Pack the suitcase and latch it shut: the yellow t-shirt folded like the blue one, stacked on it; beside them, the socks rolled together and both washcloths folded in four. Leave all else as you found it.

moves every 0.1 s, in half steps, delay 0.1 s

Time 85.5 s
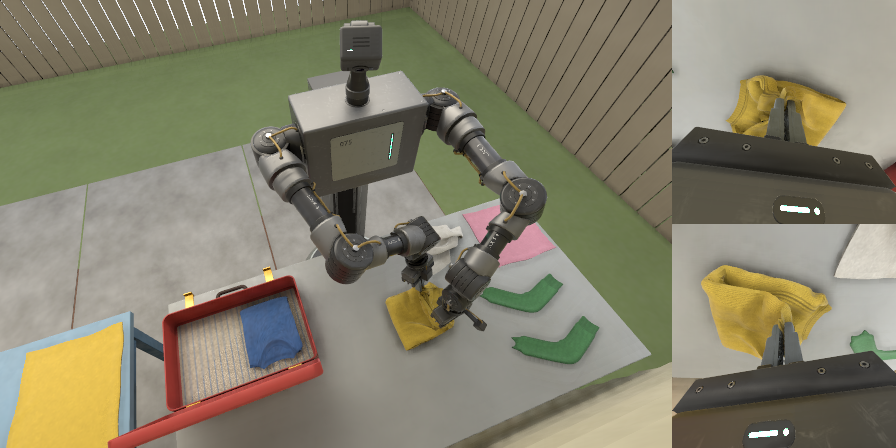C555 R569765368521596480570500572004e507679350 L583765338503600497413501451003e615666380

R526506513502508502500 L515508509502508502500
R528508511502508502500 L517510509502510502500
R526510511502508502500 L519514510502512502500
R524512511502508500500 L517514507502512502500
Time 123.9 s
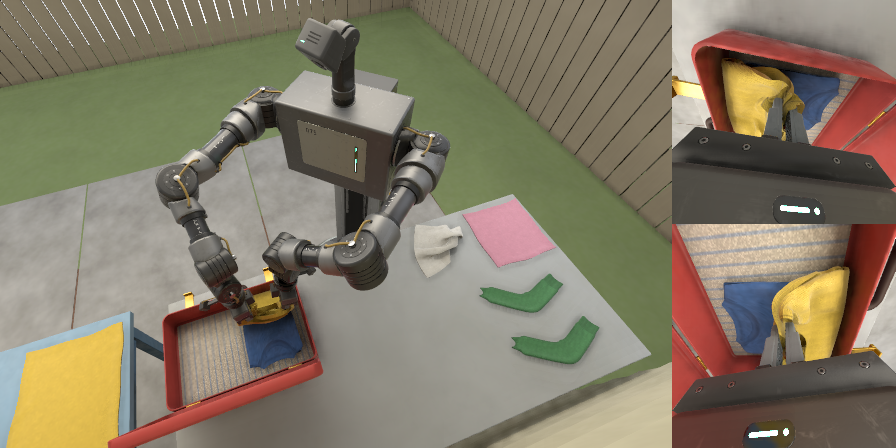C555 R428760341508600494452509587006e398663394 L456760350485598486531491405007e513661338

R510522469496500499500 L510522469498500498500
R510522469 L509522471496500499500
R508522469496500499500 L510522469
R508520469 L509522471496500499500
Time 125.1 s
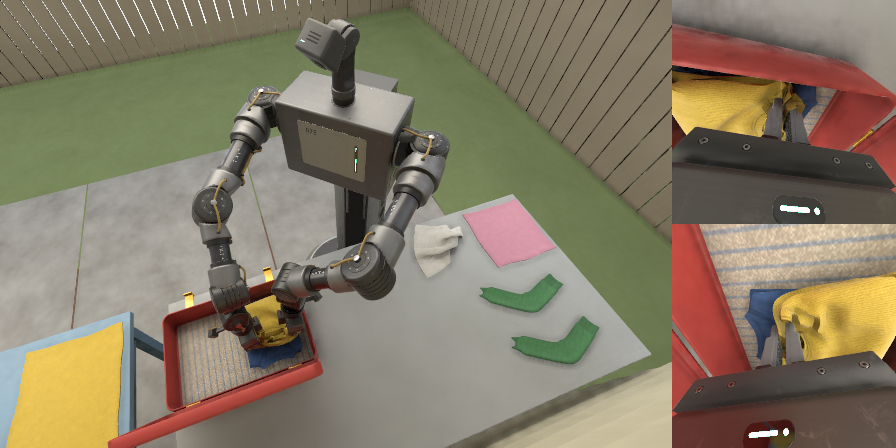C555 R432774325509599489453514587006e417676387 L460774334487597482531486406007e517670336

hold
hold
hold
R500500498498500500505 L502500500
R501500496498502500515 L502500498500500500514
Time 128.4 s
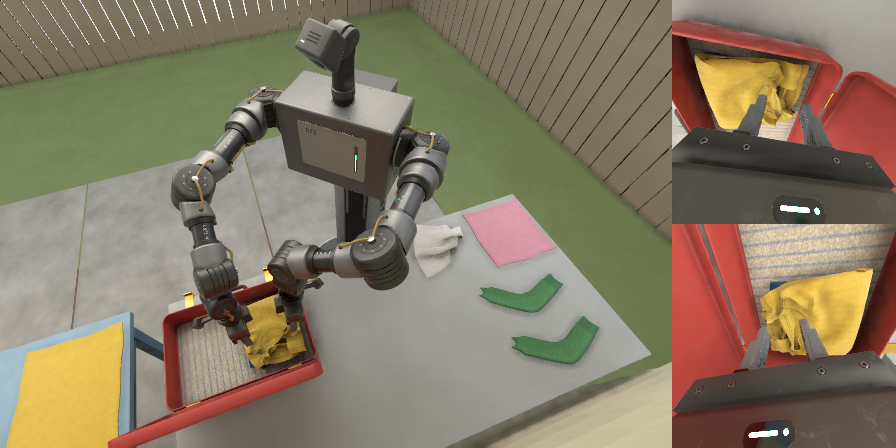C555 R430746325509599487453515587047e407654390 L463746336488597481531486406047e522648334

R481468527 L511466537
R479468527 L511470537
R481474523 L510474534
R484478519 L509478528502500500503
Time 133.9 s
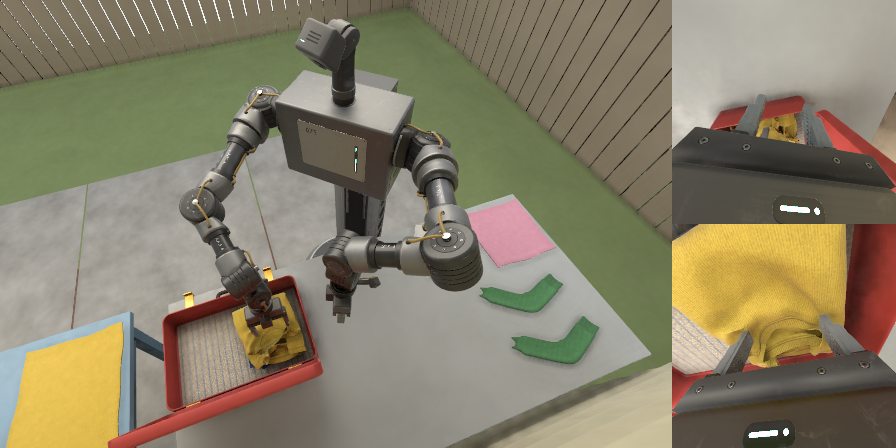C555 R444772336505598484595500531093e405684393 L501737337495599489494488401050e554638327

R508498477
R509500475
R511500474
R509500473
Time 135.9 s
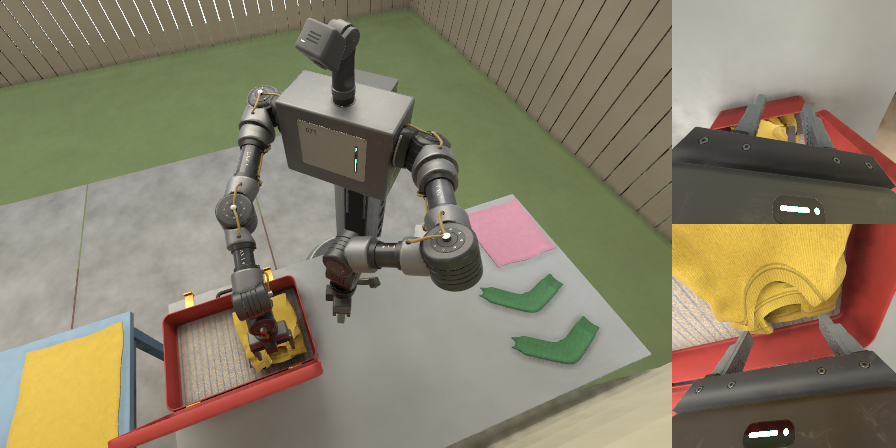C555 R450766317505598483595500531093e431679385 L501737337495599489494488401050e554638327

R494474509
R490474510
R490474510e466478506
R490474512e464478508
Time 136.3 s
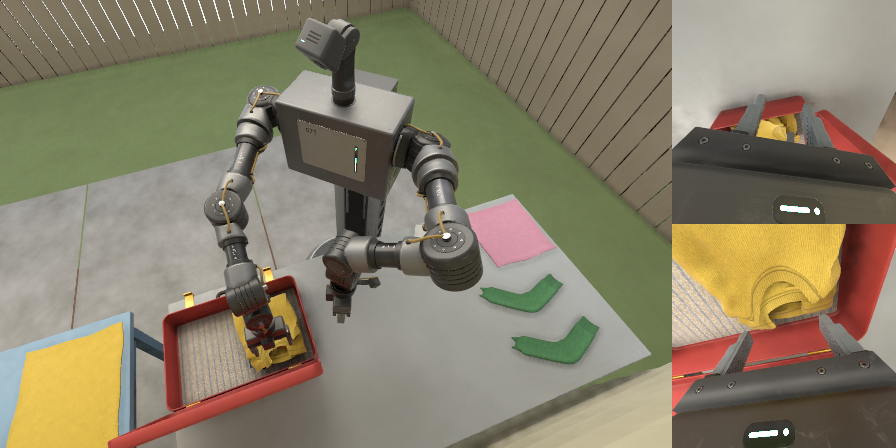C555 R448761319505598483595500531093e424676385 L501737337495599489494488401050e554638327

R491476515500500500500e466484508
R489476516e466486508
R489480516
R489482514
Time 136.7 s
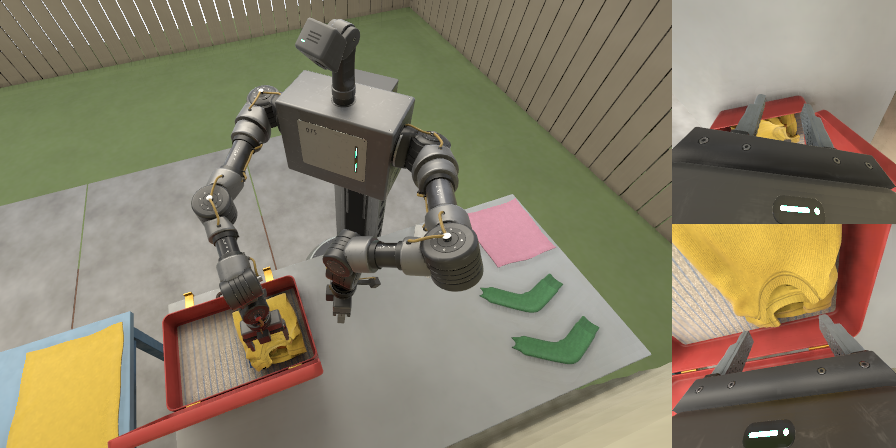C555 R446757322505598483595501531093e419673386 L501737337495599489494488401050e554638327

R492486511
R494490509
hold
R498498502
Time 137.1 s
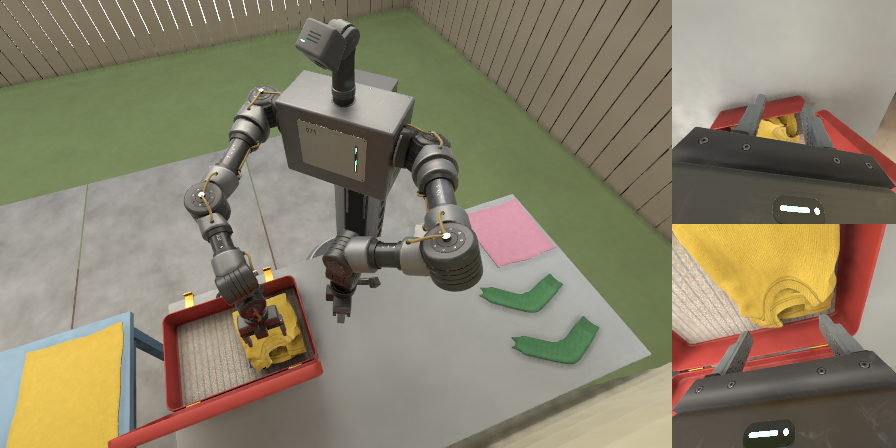C555 R445754324505598483595500531093e414672387 L501737337495599489494488401050e554638327

hold
hold
R495490505 L504498503
R490480512500498500495 L507496503500498500500
R480466519502496500500 L511494506500496500500
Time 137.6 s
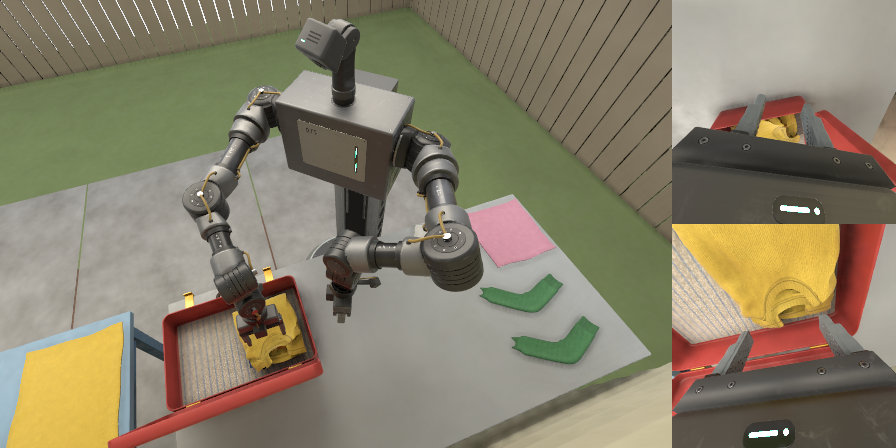C555 R444753324505598483595500531093e414671388 L501737337495599489494488401050e554638327

R477458526502494500491e464464509 L515492509500494500500
R471452535504492503500e459444515 L521490510500494502500
R470452543504490503494e450432519 L522490512500494502500
R468454549504490503500e453428524 L524490515502492502500
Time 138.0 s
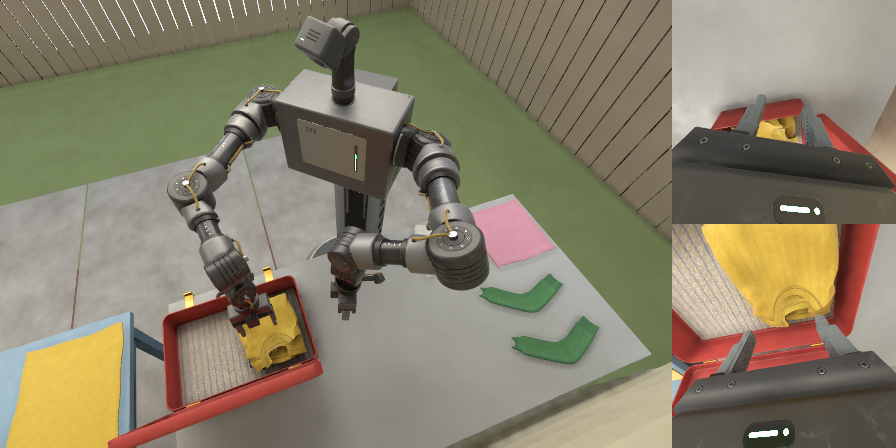C555 R438743331505599485593501537078e404660391 L505735339494599488498488401050e558636327

R469462555506492501491e452444528 L524492515502492500500
R467462555506492501500e456440530 L520488514502490500500
R468470561506492501491e455454532 L517494515500490500500
R470474564504492503500e455466534 L517492517500490500500
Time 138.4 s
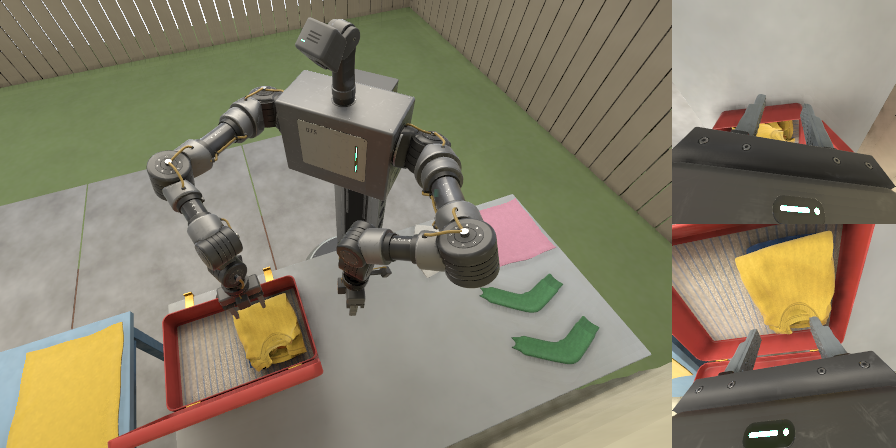C555 R432736342504599488591501542060e394649397 L509733342494599489505489401050e562635328

R469476566504494503493e455474536 L517492517500488502500
R472482564506494501500e459478535 L515494517502488502500
R477486557506494501497e465476532 L514494515502490500500
R484492544e475482524 L510496512502494500500
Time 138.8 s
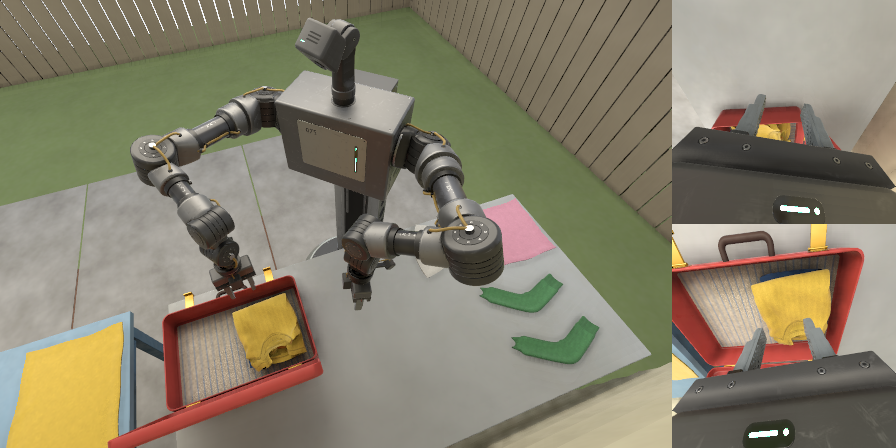C555 R427733354503599491589501546050e387645403 L512732345494599489512489401050e563634328

R488496532502496500500 L506498509500496500500
R493498517502498500500
R497500507
hold
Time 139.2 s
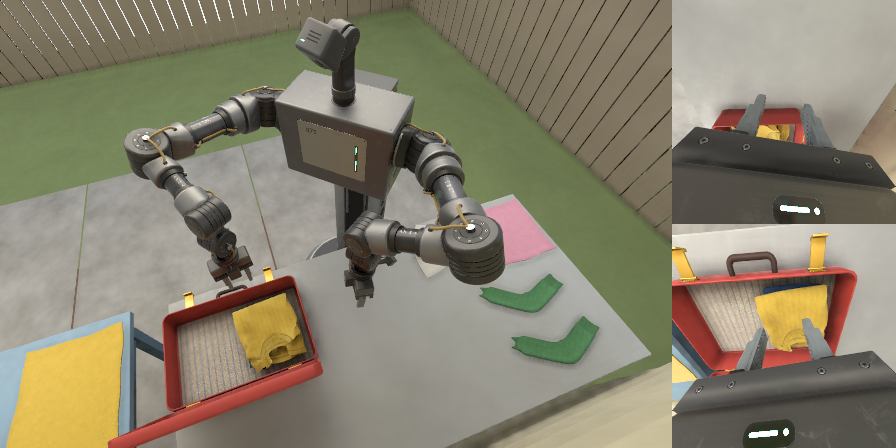C555 R425732359503600492588501548050e383643407 L513732347494599489515490402050e563634328

hold
hold
B498500500
B491500500
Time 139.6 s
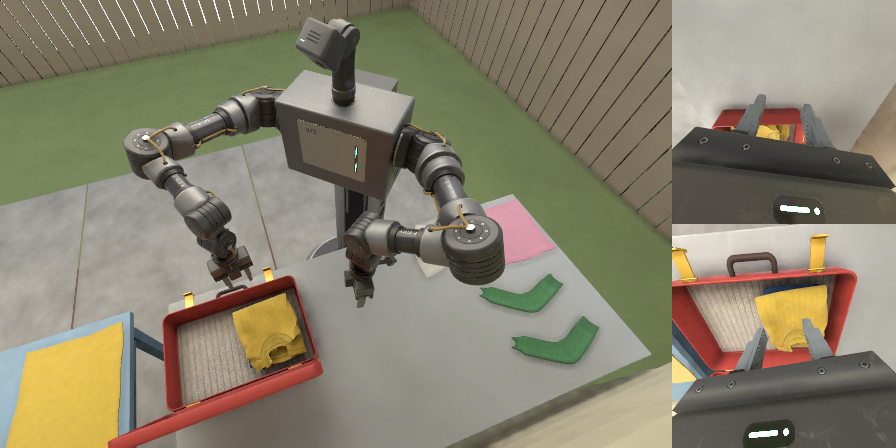C555 R425732359503600492588501548050e383643407 L513732347494599489514490402050e563634328

B480500500
B469500500
B459500500
B450500500
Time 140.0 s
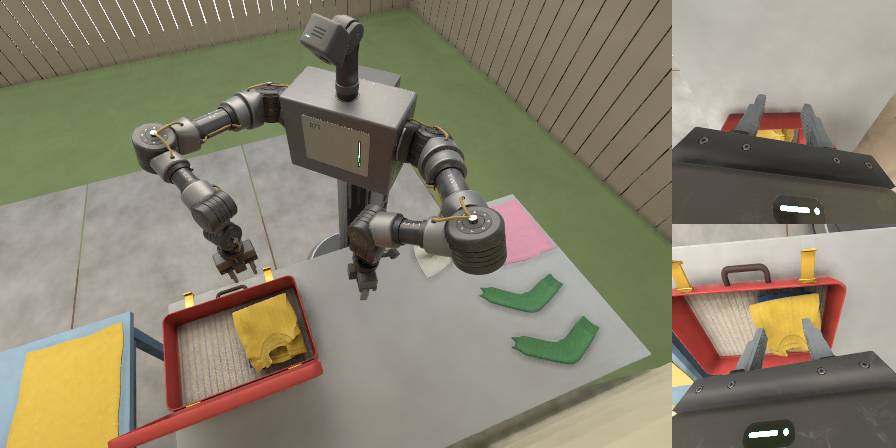C555 R430732370503600492588501548050e388643417 L518732357495599489514490402050e568634339

B443500500
B438500500
B434500501
B431500501
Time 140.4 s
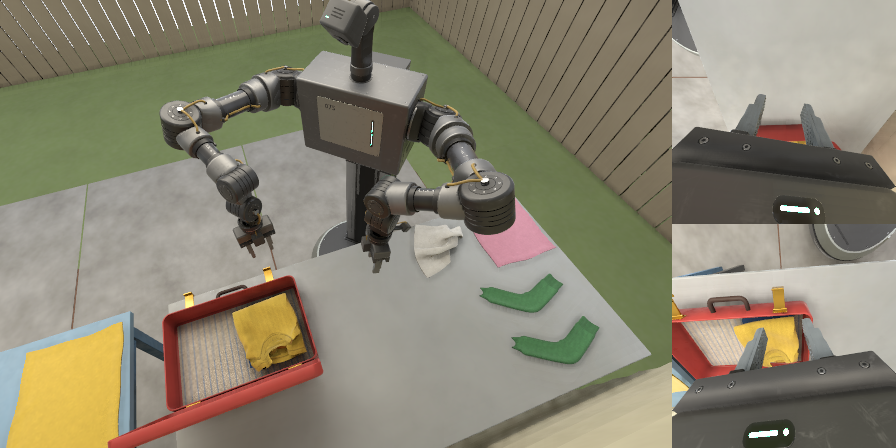C555 R441732393503600492588501548050e400643440 L530732380495599489514490402050e580634362

B429500500
B430500500
B434500500
B438500500
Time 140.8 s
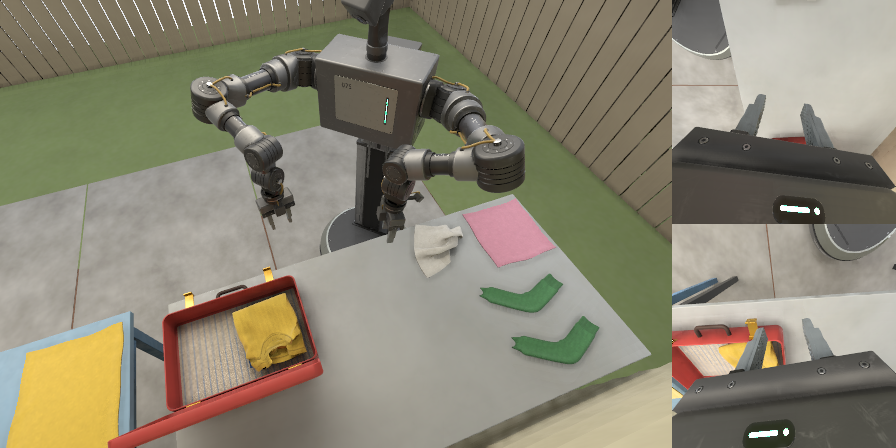C555 R453731416503600492588501548050e409643460 L541732404494599489515489402050e589634382

B444500500
B451500501
B460500501
B470500500
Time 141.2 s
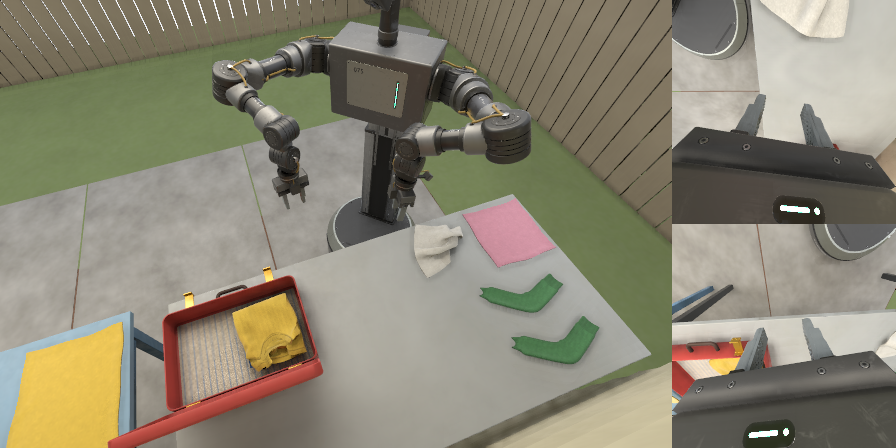C555 R463732436503600492588501548050e420643481 L551732424494599489515489402050e600634403

B480500500
hold
B498500504
B501500512
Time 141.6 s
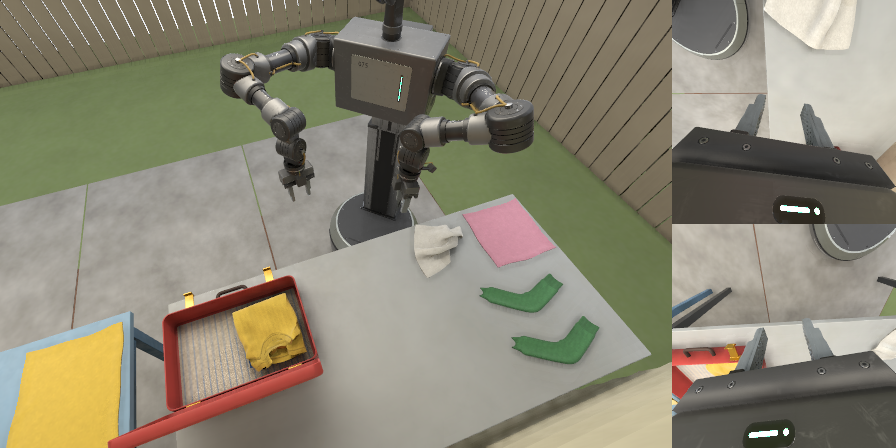C555 R466731443503600492588501548050e424643489 L554731430494599488515489402050e604634412

B500500524
R506498501 L506498501 B500500535
B500500544
B500500552
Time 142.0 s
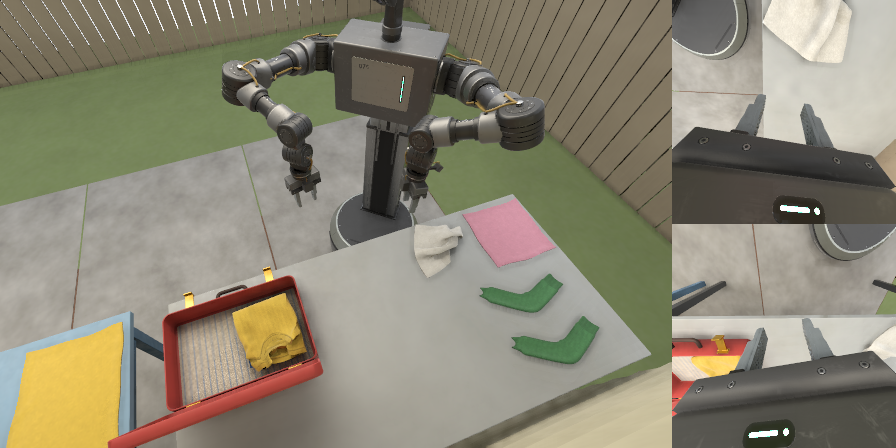C555 R476732435504600492583501556050e430643477 L565731431496599488524490403050e617634417

B500500560
R500500498 B500500567
L502500502500498500500 B500500573
R504498501 B500500577
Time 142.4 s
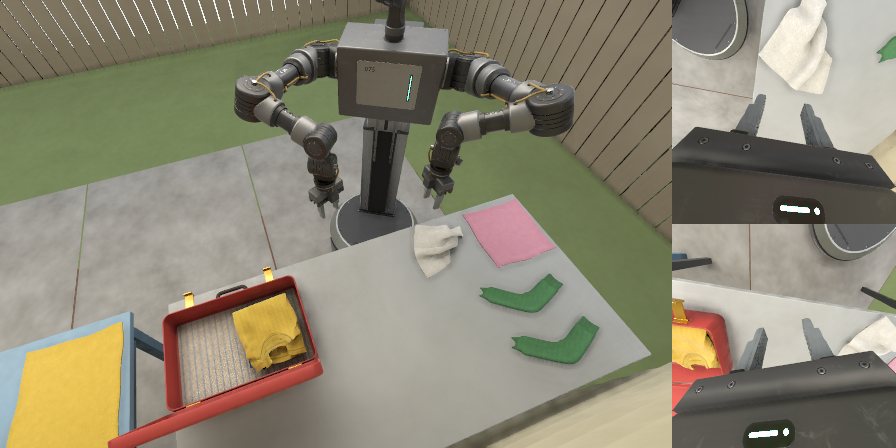C555 R498732422505600493571501571050e445643456 L587732435498599488542490410050e640634432

B500500582
B500500584
R500500500 B500500585
B500500583
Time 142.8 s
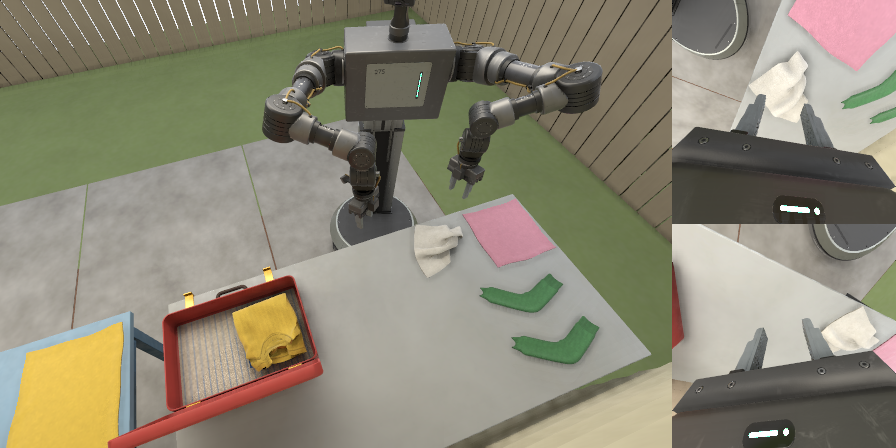C555 R526732414506600495555501584050e463643438 L610732445501599488560490421050e659634449

B500500581
B500500578
B500500574
B500500569
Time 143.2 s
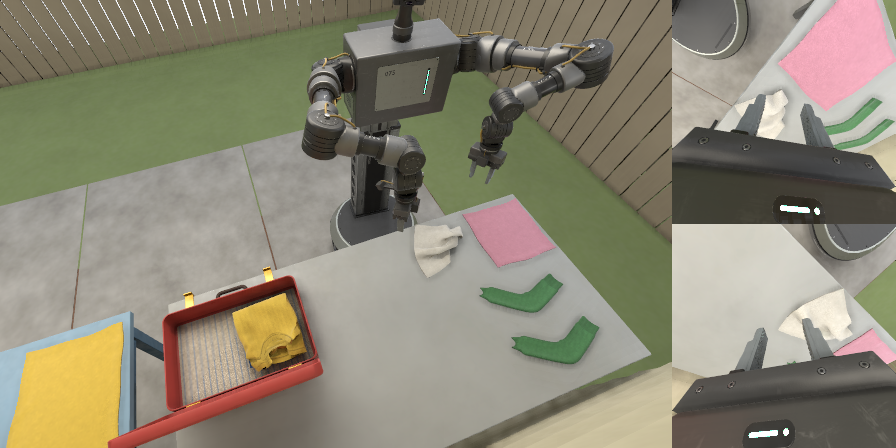C555 R558732412507600496534501594050e491643420 L632732461503599488577490437050e679634477

R498500500 B500500560
B500500553
R496500499 B500500544
L496500497 B500500535
